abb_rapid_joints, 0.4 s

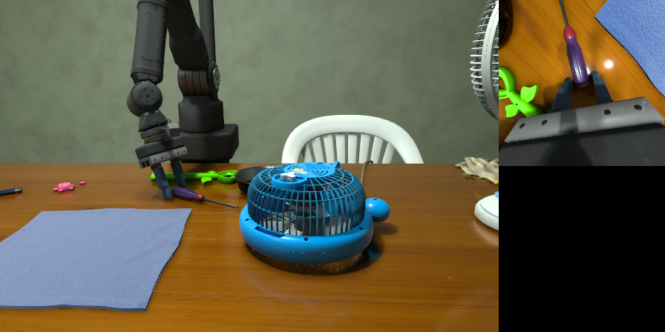R joints 7 39 118 51 24 65, 427 19 16, 17 30 -94, 87 -49 0, 39. Camera 1200 269 297, -96 -9 -27, -9 100 -2
MoveAbsJ [7.4,39.1,117.6,51.4,24.0,64.6], vmax, fine, tool0;
g_MoveTo 39.2;

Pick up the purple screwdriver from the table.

MoveAbsJ [7.4,39.3,117.5,51.5,24.1,64.5], vmax, fine, tool0;
g_MoveTo 0.2;
